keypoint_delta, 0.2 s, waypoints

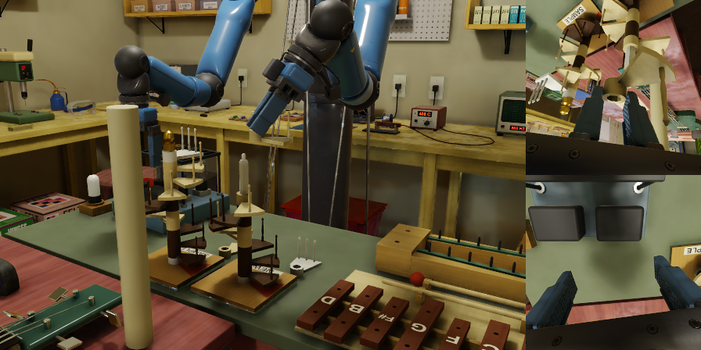R -295 276 1150, 0 100 0, 87 0 -49, 94. L -9 151 890, -58 81 -12, 20 0 -98, 26. Camera 461, 0 26 96, 100 0 0

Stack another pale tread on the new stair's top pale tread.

R500500500 L489492478491501524504501511
